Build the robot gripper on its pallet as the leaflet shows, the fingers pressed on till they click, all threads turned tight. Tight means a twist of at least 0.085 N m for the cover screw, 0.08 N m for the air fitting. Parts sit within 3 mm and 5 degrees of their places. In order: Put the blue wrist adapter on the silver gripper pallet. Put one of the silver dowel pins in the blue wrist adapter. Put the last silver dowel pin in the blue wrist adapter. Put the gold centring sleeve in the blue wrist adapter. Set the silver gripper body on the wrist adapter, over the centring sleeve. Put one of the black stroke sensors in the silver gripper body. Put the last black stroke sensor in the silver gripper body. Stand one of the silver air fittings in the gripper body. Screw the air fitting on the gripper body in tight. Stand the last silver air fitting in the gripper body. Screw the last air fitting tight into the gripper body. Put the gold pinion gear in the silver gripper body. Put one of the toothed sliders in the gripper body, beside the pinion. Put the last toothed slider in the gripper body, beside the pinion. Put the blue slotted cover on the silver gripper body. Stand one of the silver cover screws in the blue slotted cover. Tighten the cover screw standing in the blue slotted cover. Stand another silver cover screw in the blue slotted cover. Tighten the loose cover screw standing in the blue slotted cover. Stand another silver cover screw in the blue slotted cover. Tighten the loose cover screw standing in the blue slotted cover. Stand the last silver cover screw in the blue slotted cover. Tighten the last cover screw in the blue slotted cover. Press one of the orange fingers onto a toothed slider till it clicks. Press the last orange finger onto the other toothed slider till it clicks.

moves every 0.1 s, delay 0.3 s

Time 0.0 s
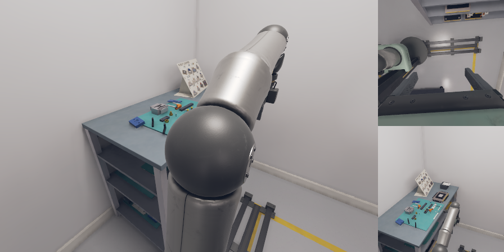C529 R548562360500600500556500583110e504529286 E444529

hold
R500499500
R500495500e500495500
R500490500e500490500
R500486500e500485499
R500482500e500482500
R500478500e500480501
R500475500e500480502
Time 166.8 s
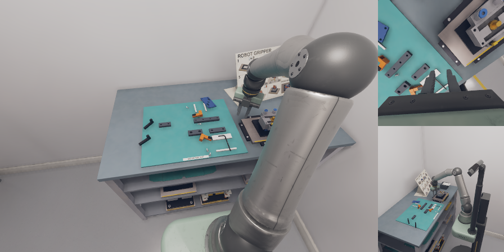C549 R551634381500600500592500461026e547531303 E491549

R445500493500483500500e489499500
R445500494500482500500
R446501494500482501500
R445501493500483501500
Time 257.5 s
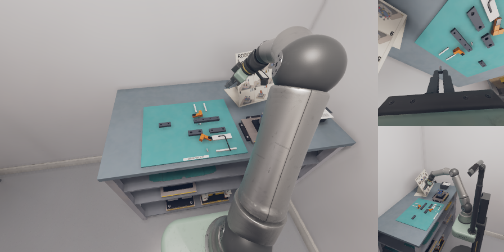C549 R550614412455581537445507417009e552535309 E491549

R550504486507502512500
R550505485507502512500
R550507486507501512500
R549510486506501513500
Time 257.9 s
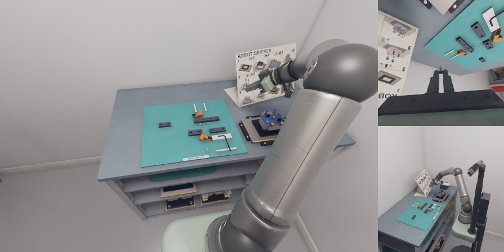C549 R572615406442567546442506419009e566539307 E491549

R548512486506501513500e542529497
R545516487506501512500
R540519489506501511500
R531524492505501509500
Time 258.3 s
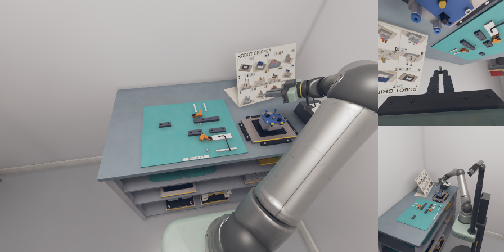C549 R597619398431548554439502421009e584549306 E491549

R523526493504501507500
R513526496502501505500
R506524498501500503500
R502519500501500501500
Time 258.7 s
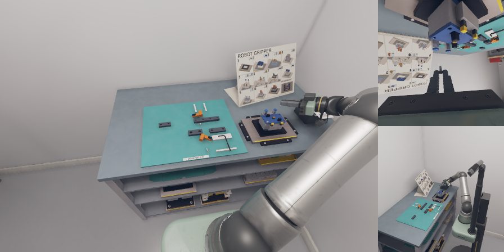C549 R610627395426535558438500421009e598564306 E491549

R500514500
R499507500
hold
hold
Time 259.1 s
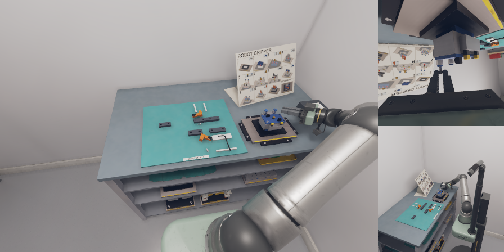C549 R613637394425530559438499422009e601570307 E491549

R499502501
R499504501
R499504501
R500504500
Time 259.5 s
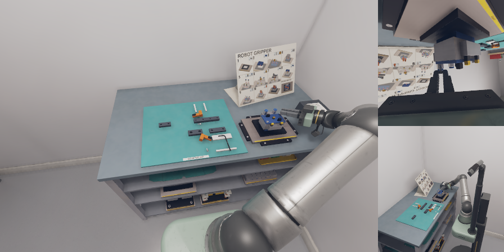C549 R612638394425531559438499422009e601570308 E491549

R500504500
R500505500
R500504500
R500503500
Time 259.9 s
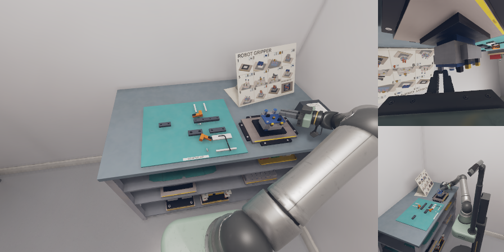C549 R612640394425531559438499422009e602571308 E491549

hold
R500503500499500499500
hold
hold
R500503500499500500510
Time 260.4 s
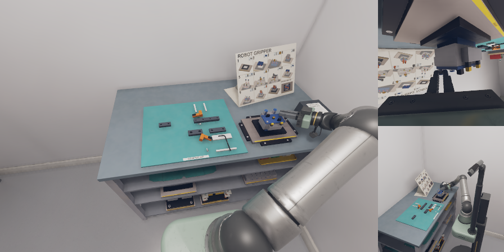C549 R612641394425530559438500422009e602572308 E491549

R500503500499500500507
hold
R499500500500500499500
R501497499501500498500
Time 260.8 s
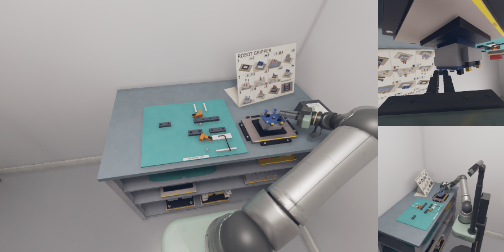C549 R612641394425531559438499422019e602572308 E491549

R504492496503498496500
R505490495508495489500
R503494498515491479500
R500497500519487473500
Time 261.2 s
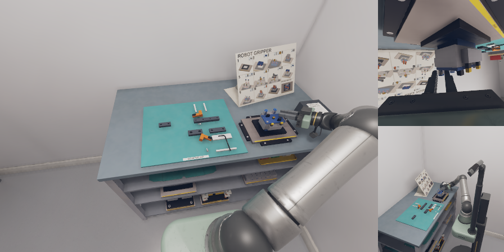C549 R613640394426532559438502421016e602571307 E491549

R500499500520485472500
R500500500519484472500
R500499500519483473500
R500498500519481473500
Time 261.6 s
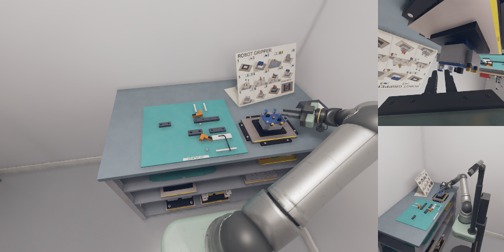C549 R614638393429542556457538418016e599566306 E491549

R501499500518480473500
R500499500517480474500
R500499500516479475500
R500498500516477475500
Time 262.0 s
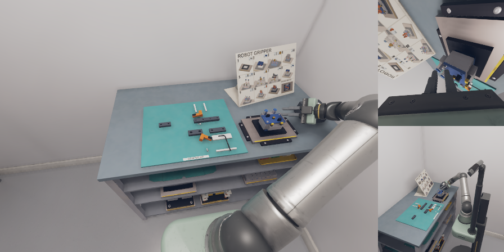C549 R614637393435556551509572431016e596562306 E491549

R500499500516476475500
R500499500515475476500
R500499500513474477500
R499499500513474478500
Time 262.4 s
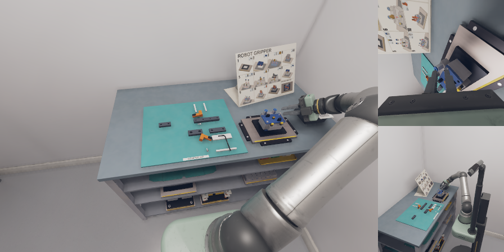C549 R614637393441567546551575457016e594558305 E491549

R500498500513473478500
R500498500511472478500
R500499501510471479500
R500499500510470480500
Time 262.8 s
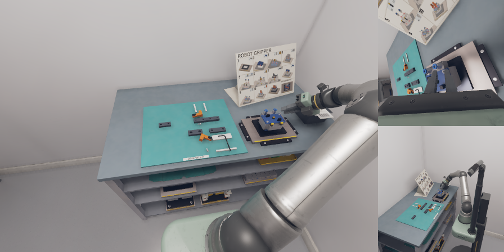C549 R614636393451578539586551505016e591555305 E491549

R500499500509469481500
R499499500508468481500
R499499500507468482500
R500499500506468483500
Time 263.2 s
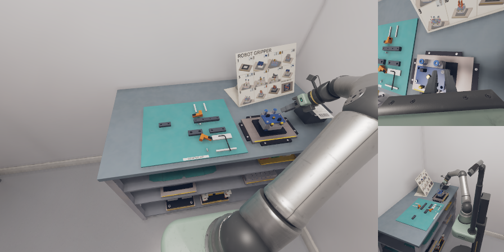C549 R614636393459586532586524546016e589553305 E491549

R500499501505467484500
R500499501505466484500
R500499500504466485500
R499499500502466486500
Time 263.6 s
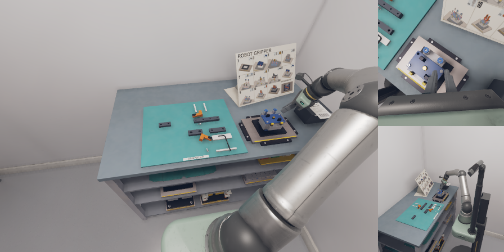C549 R614635393470592524556497583016e587552306 E491549

R499499500501465487500
R498499501500465488500
R499500501499465488500
R499501501499464489500
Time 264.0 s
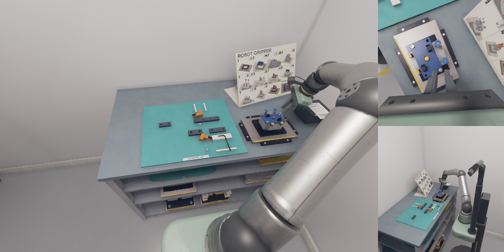C549 R614635393481597515504486599016e585551308 E491549

R499500500498464490500
R500502500496467491500
R499504502496473493500
R500504501497482496500
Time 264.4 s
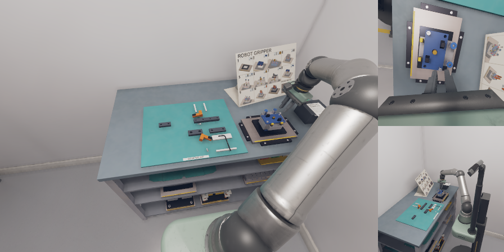C549 R613635393494600505443492582016e583552310 E491549

R500502499499492499500
R500500500500498500500
R500500500
hold
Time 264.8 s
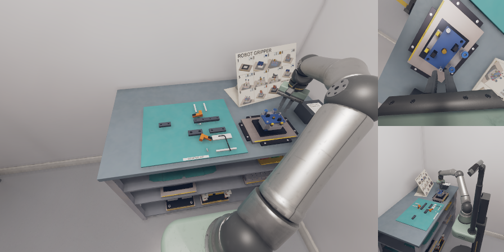C549 R613636394500600500422500563016e583553312 E491549

hold
R500503500
R500507500
R500510500
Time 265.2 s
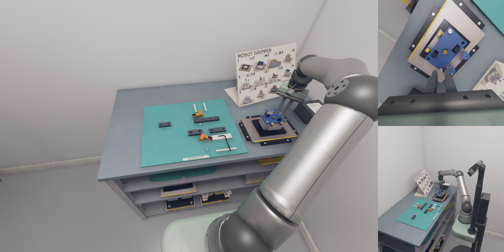C549 R613636394500600500422500562016e583553312 E491549

R500510500
R500509500
R500507500
R500504500
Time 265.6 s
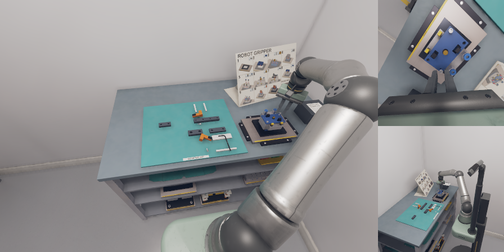C549 R613640394500600500422500562016e584554312 E491549

R500502500500500500484
hold
hold
hold
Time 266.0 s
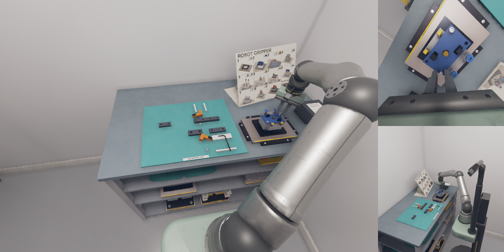C549 R613642394500600500422500562016e584555313 E491549

R500501500500503500500
R500501500500518500500
R500501500500535500500
R500501500500546500500
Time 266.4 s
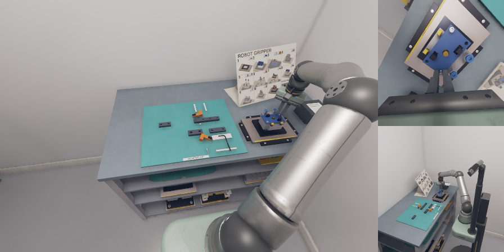C549 R613642394500600500425500567009e584555313 E491549

R500501500500551500500
R500501500500553500500
R500502500499554500500
R500502500499554500500
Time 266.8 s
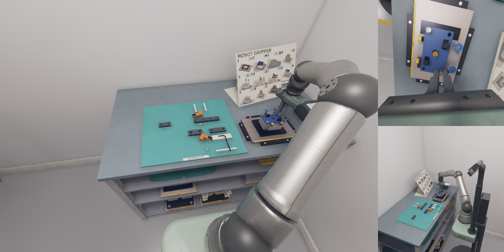C549 R613642394500600500477500597009e580553315 E491549

R500502500500553500500
R500502500500553500500
R500502500500554500500
R500502500500553500500
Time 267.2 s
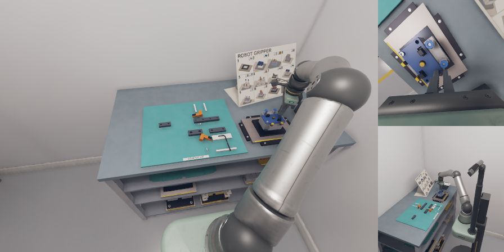C549 R613642394500600500556500583009e574552318 E491549

R500502500500553500500
R500502500499553500500
R500502500499554500500
R500502500500554500500
